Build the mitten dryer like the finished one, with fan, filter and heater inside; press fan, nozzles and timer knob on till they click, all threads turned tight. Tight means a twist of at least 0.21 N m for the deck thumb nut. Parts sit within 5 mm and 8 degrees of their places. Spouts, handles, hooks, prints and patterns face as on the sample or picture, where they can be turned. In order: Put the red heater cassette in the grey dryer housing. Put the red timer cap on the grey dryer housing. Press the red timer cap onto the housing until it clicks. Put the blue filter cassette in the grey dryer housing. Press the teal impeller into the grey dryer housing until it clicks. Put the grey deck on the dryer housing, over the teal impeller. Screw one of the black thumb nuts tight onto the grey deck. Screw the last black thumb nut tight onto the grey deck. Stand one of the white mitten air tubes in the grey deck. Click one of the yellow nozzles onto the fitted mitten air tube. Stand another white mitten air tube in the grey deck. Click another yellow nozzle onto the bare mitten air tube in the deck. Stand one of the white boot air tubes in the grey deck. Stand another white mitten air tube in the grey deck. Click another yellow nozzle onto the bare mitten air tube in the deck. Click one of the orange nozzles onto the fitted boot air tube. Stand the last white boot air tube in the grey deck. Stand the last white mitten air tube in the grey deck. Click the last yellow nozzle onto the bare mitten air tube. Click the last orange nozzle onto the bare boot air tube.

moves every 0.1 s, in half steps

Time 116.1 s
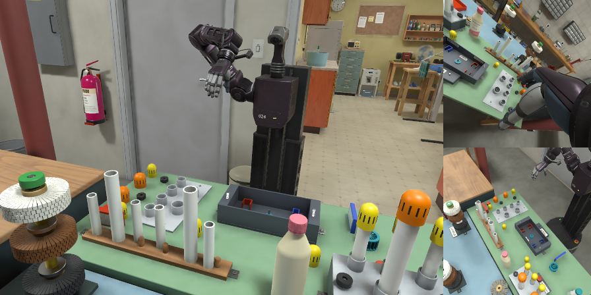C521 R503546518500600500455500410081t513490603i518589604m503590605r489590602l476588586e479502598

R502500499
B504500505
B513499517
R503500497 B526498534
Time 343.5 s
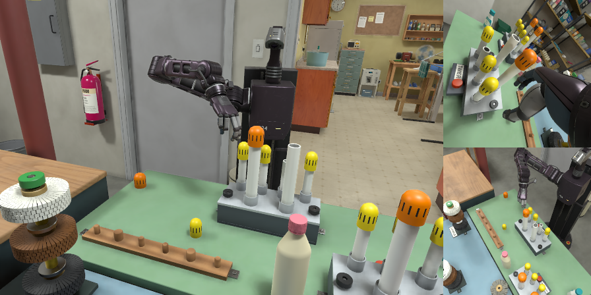C521 R507569463500600499555499417054t512506604i520572605m505572605r492534555l482533550e448531531

R440584441
R449590439
R457594437
R463598435
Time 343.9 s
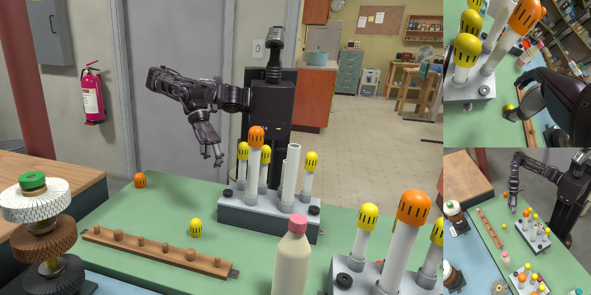C521 R496586451500600500556500417054t512506604i520572605m505572605r492534555l482533550e446539526

R469598434
R473596433
R477594434500502500500
R482590438
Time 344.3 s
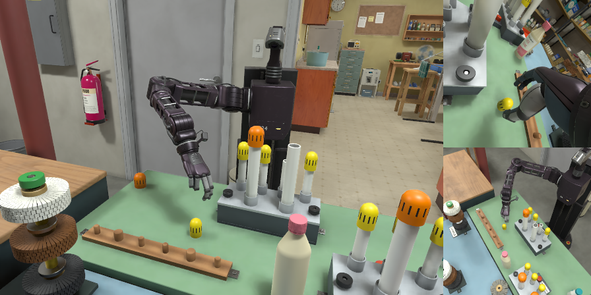C521 R489605438500600500556501417054t512506604i520572605m505572605r492534555l482533550e450546516

R488570452
R494548467
R500522484
hold
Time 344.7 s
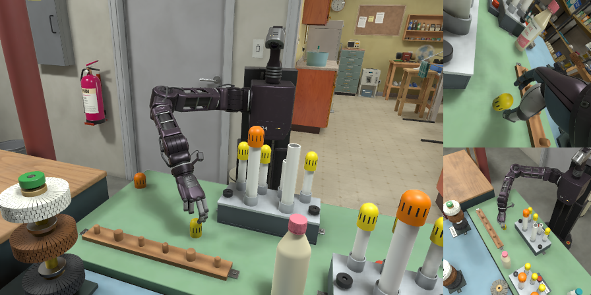C521 R487616431500600501555501417054t512506604i520572605m505572605r492534555l482533550e453553509

hold
R503498503
Rt500502500i500498500m500499500
R502512501t500506500i500494500m500495500
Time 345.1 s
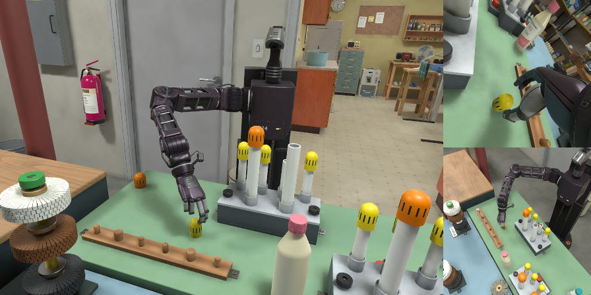C521 R487617431500600500555500417053t512506604i520571605m505572605r492534555l482533550e453553509

R502532501
R502544501t500506500i500495500m500495500
R502542501t500505500i500495500m500495500
R502528501t500504500i500495500m500495500
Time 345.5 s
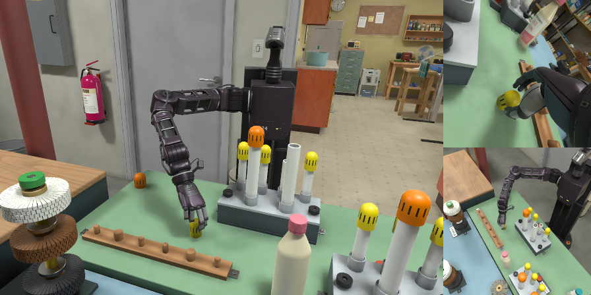C521 R487624431500600500555500417040t513513604i520565605m505566605r492534555l482533550e454556508

Rt500504500i500496500m500496500
R503502503t500504500i500496500m500496500
Ri500496500m500496500e501494498
Rt500501500i500498500m500496500
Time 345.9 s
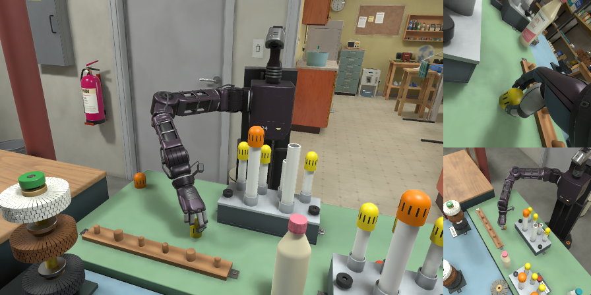C521 R487625431500600500555500417032t513516604i520560605m505561605r492534555l482533550e454557508

Rt500499500i500501500m500496500
R504486507t500505500i500498500m500499500l500500499
R506464515500498500500t501512498i499495499m500497499r500500498l500500498
R511436528t501514498i499494499
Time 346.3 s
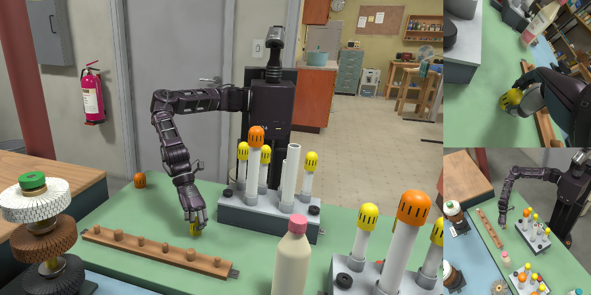C521 R488623432500600500555500417031t513516605i520560605m505560605r492534555l482533550e453555509

R515410542500498500500t501510498i499495499r500500497l501500498
R520394553500498500500t501510498i499494499m500495498l501500498e475452550
R522390556t501512498m500494498r500500498e478452553
R527388557500496500500t501514497i499493498r500500498l500500498e483458548
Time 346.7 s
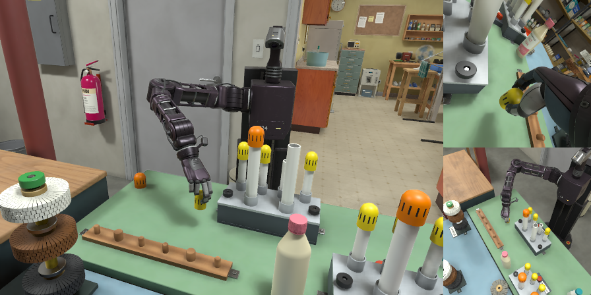C521 R491604441500600500556500417030t513517604i520560605m505560605r492534552l483533547e449546518

R529388557t501515497i499492498m500493498r500500498l500500498e485462547
R531390558502496500500r500500498e490464542
R536394559502496500500r500500498l500500498e495466536
R544396561502494500500r500500498
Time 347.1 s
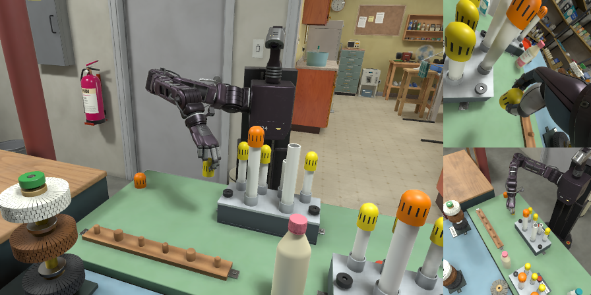C521 R496583452500600499558500419029t513518604i520559605m505560605r492534550l482533545e446539526

R553400561
R563408560502494500500
R577416559500494500500
R593430549500492500500r499501499l500501499e529444491
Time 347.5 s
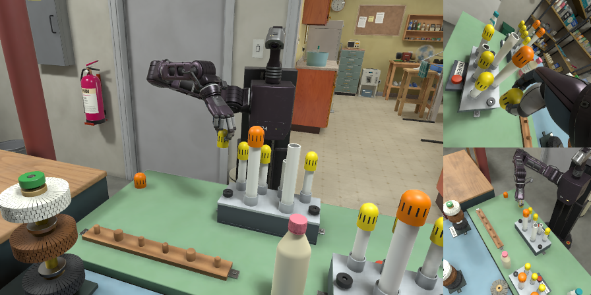C521 R507565463500600500561500421029t513518604i520559605m505560605r492534548l482533544e448532529

R606446535502492500500e541436475
R615464514502492500500e556434459
R621482496502492500500
R618502478500492500500
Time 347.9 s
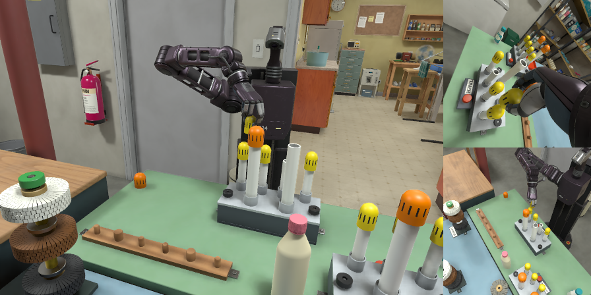C521 R529557467499600500565501424029t513518604i520559605m505560605r491534548l482534543e458519522

R615522467500492500500r500501499l500501499
R603542459e579480430
R588560457500496498500e573494436
R565568465
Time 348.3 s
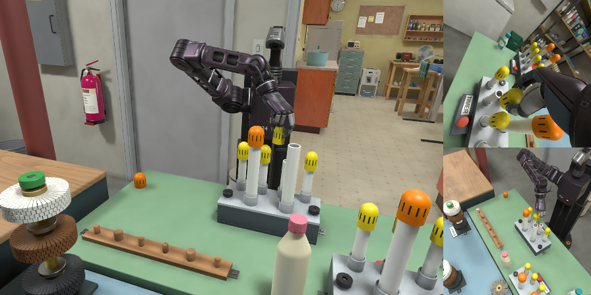C521 R549564460499600501568501427029t513518604i520559605m505560605r491535547l482535542e474514508

R542564477
R522544488
R509520496498498500500
hold
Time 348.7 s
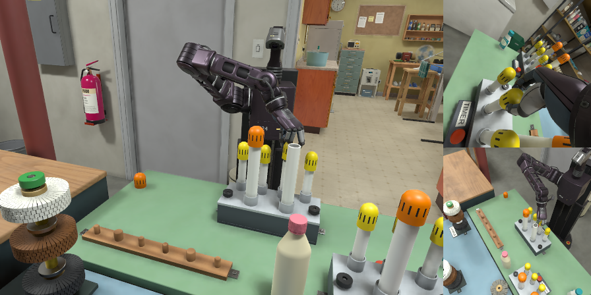C521 R555573457499600500569501427029t513518604i520559605m505560605r491535547l482535542e479516502

hold
hold
R500502502503500497500
R498506500508500492500
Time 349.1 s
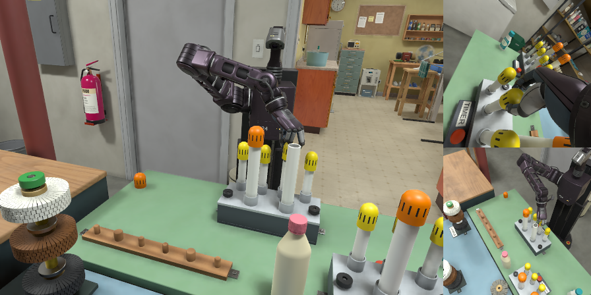C521 R555574457500600501569501428029t513518604i520559605m505560605r491535547l482535542e479517502

R498510499508502490500
R500512498
R502512501
R505512503
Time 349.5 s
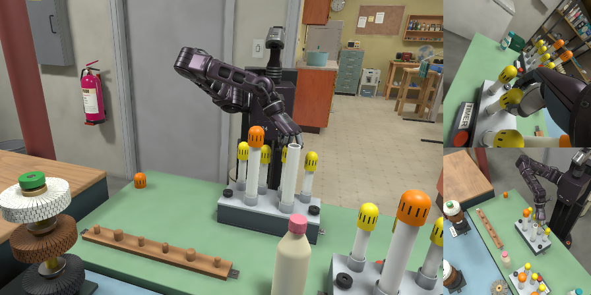C521 R555576457504600504569500427029t513518604i520559605m505560605r491535547l482535542e477519501

R503512503
R502512501
R500514502
R502516501
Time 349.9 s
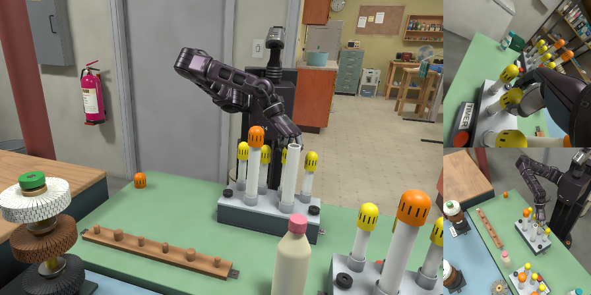C521 R555577457505600504569499427029t513518604i520559605m505559605r491535547l482535542e477520501

hold
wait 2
Rt501522494i499490498m500490497r500501501l500500501
R500510502t503536485i498483494m500484493
R500512502t505541480i498479493m499481492
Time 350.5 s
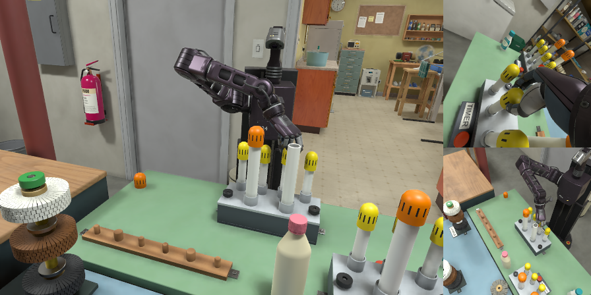C521 R555578457505600504569499427028t513519604i520559605m505559604r492536547l481535543e477520501

Rt505542479i497477492m499479491
Rr500500499
R500514500
R500518500
R500524500
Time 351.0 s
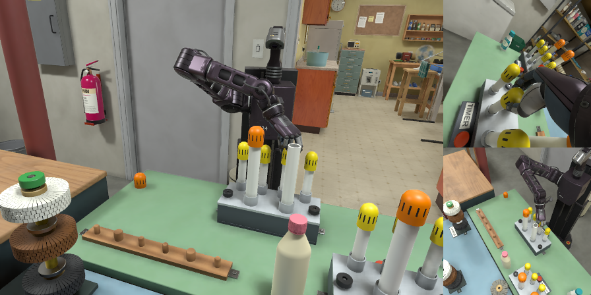C521 R555578457505600503569499427027t512520604i520559605m504559604r492536547l481535543e477520501

R502528500e503502495
R500530500e505504495
R500534498e502506493
R500534498e502510491
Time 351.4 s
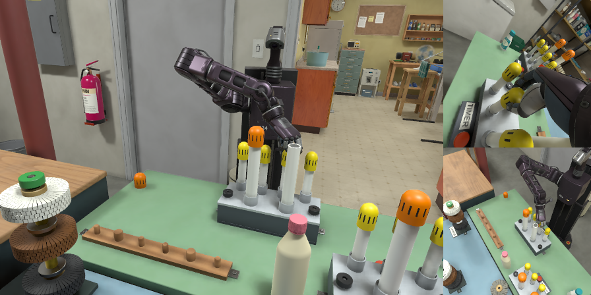C521 R555580457505600503569498427027t512520604i520559605m504559604r492536547l481535543e477520500

Re502508493
hold
hold
hold
R500518498t503527491i498486496m501487496
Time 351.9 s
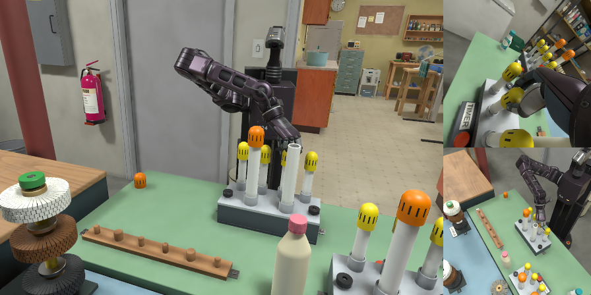C521 R555580458505600503569498427027t512520604i520559605m504559604r492536547l481535543e477520500

R500508498t500505499i500497499m500497499
R500506498t500498500i500502500m500501500
R500504498t500497500i500504500m499503500
R500484500t500492499i500508500m500508500r500499501l500500501
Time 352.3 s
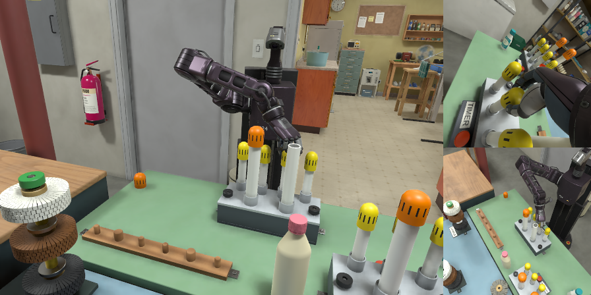C521 R554580457504600504569500427033t512516604i520562605m504562604r492536547l481535543e477520500

R499456502t501481500i500520500m500521501r500498503
R493424506t501484500i500514500m501517500r500499505l501498503
R482408511t501491500m501508500l501499503e484476533
R467408515t500499500r500500502l501498505e475478539
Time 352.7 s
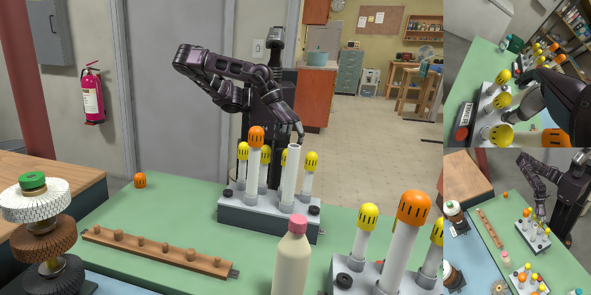C521 R552565458504600504569500427065t513501604i520577605m504578605r492534552l482534546e475517504

R453422520r500500502e465488542
R436444524m501499500e450502546
R421464528499498502500r500500502e439516551
R406484534t500501500r500500502l500500501e428530557
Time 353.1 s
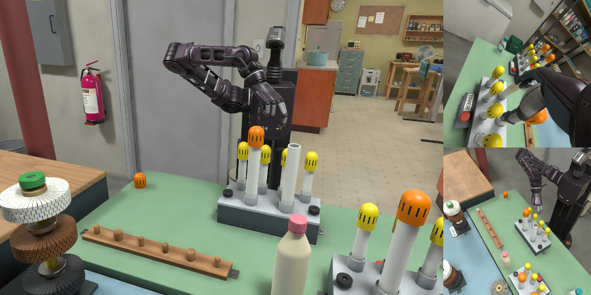C521 R538555463504600503569500428063t512501604i520577605m505577605r492534554l482533550e466517514

R398504536e423542563
R396524539e424554567
R396538539500500502500r500500501
R400546538
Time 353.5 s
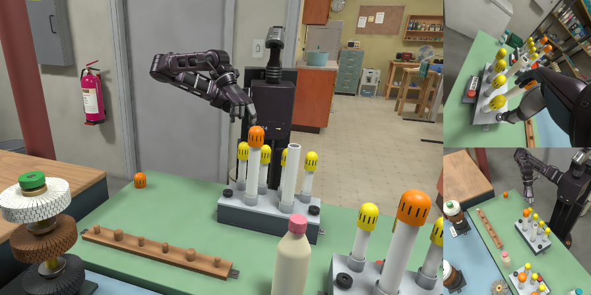C521 R517560470504600503569499428063t513502604i520577605m506577605r492534555l482533550e451527526

R404548535
R404550535499500502500
R402550535
R402550535
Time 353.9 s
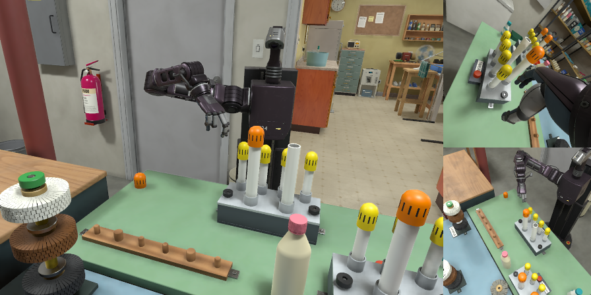C521 R497570477503600502569499428063t513502604i520577605m506577605r492534555l482533550e441543540

R402550535
R404550535501500504500
R404552535
R404554535499500502500
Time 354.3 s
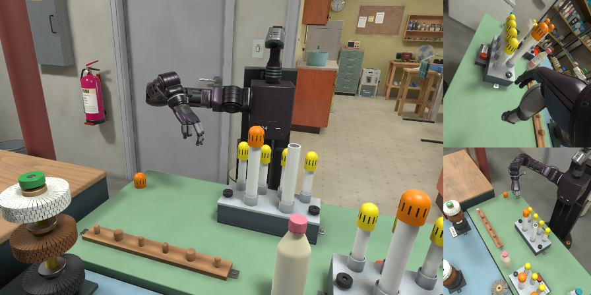C521 R477580484502600502569500428063t513502604i520577605m506577605r492534555l482533550e438558555

R405556534499500502500
R405558532
R407560532
R407564532e509516553
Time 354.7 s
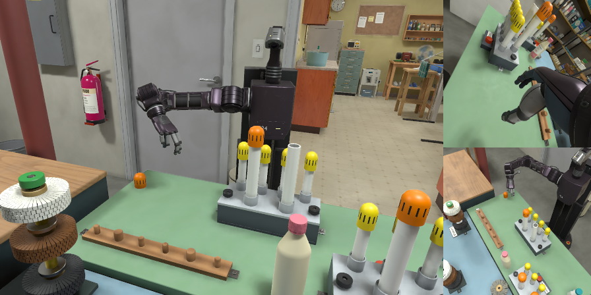C521 R458591490502600501569499428063t513502604i520577605m506577605r492534555l482533550e439567567

R409566531499500502500e508496549
R411568531e507488537
R415568530499500504500e504482526
R417570529e501480512
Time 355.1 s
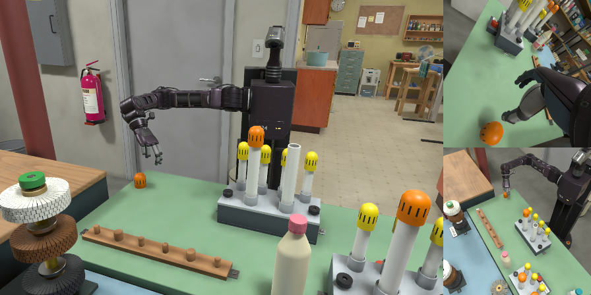C521 R440605497501600500569499428063t513502604i520577605m506577605r492534555l482533550e440566574

R422570526e501490504
R439558520
R460544512
R483524506
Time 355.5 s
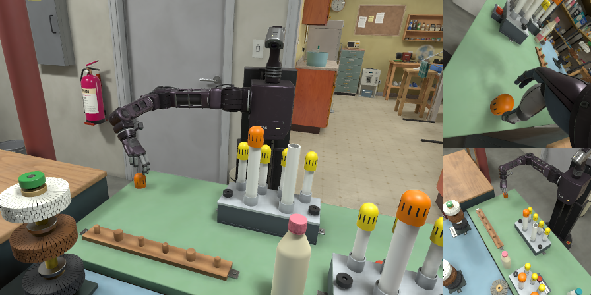C521 R429616500501600500569500428063t513502604i520577605m506577605r492534555l482533550e440565574

hold
R502500500
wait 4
R503498497
R503500495
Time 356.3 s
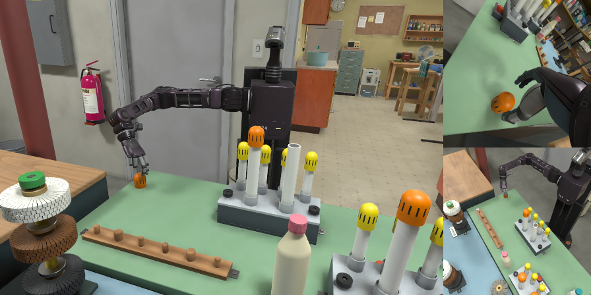C521 R429616500500600500569500428063t513502604i520577605m506577605r492534555l482533550e440565574

hold
hold
hold
R502520501t500506500i500494500m500495500
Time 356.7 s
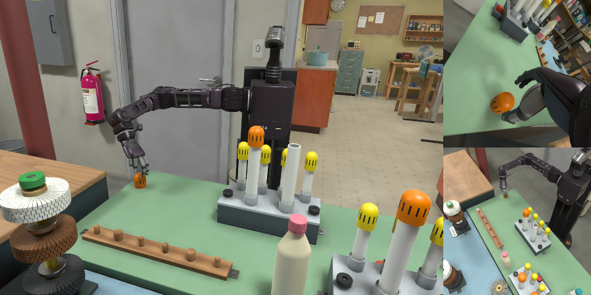C521 R429617500500600500569500428062t513502604i520577605m506577605r492534555l482533550e440565573

R502540501
R500546500t500506500i500494500m500495500
R501538498t500506500i500494500m500495500
R502522500t500505500i500494500m500495500
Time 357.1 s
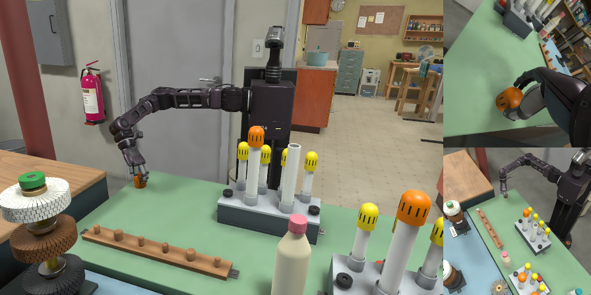C521 R429625500500600500569500428047t513510604i520569605m505570605r492534555l482533550e440565572

Rt500505500i500495500m500495500
Rt500504500i500495500m500495500
Rt500504500i500495500m500495500
Rt500499500i499500500m500495500
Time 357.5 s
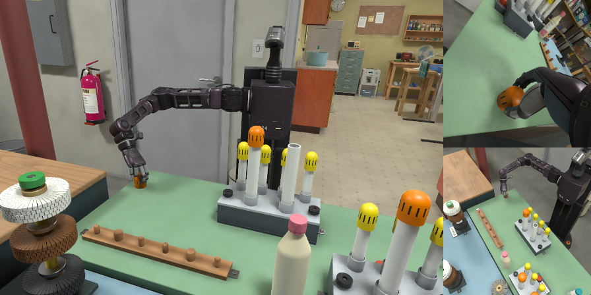C521 R428625500500600500569500428040t512512604i520564605m505565605r492534555l482533550e440565572

R503496497i499500500m500501500
R511478495t500507500i499497500m500499500l500500499
R520458491t501515498i500493499m500496499r500500497l501500498
R541434481t501518497i500491499m500492498
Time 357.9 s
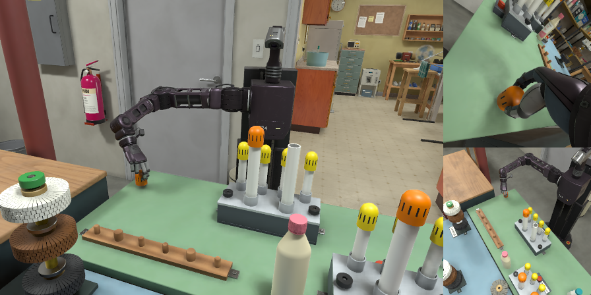C521 R431620499500600500569500428039t512513604i520565605m505565605r492534554l482533549e440565573

R559418471l501500498
R573410463t501517497i499490498m499491498r500500498l501500498
R579412461r500500498
R582416459r500500498l500500498
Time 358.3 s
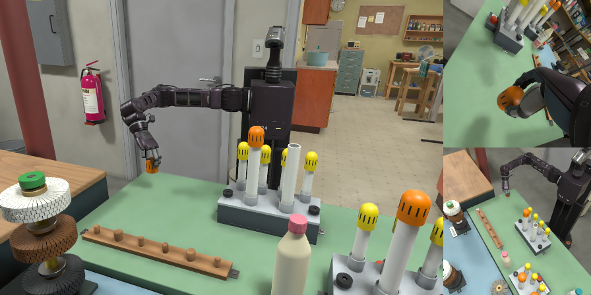C521 R444603492500600500569500428038t512514604i520564605m505564605r492534551l483533547e440563572

R582418459r500500498l500500498
R584420458
R586422458r500500498l500501498
R588424455
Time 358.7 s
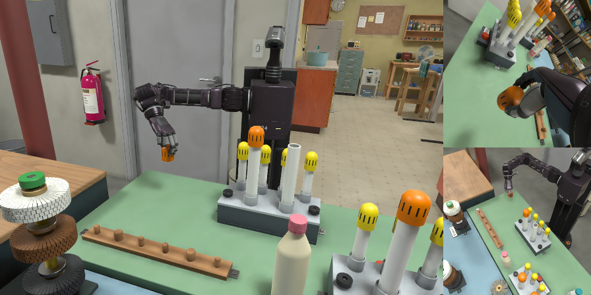C521 R461588484500600500569500428038t512514604i520564605m505564605r492534549l482533544e438560564

R590426455
R590430455r500501499l500501499
R592432454
R593432454
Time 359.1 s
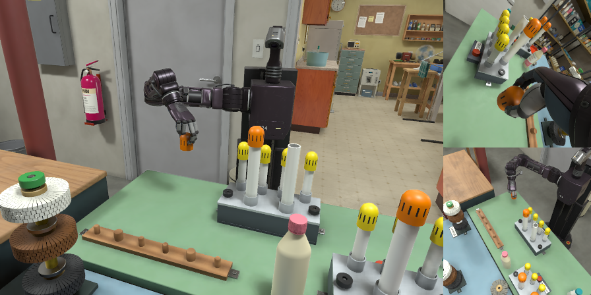C521 R478574475500600500569501428038t512514604i520564605m505564605r492535548l482534543e438556549

R592432456m501492498r499501499l500501499e516458417
R592428456e525446417
R590426457e532432424
R590426457e540424430
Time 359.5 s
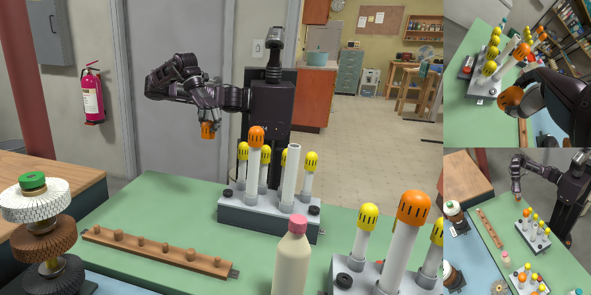C521 R496560466500600501569501428038t512514604i520564605m506564605r491536547l482535543e443545532

R588424457e547414441
R587422460e555408449
R587424460e563410455
R590432457e571418455
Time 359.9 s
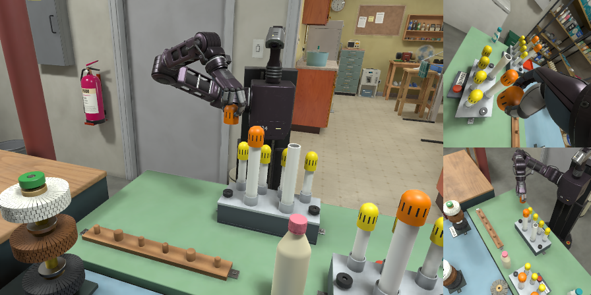C521 R513545458500600501569501428038t512514604i520564605m506564605r491536547l482535543e453528521

R595444453e578432449
R603464449
R609486448500500500500
R609510448
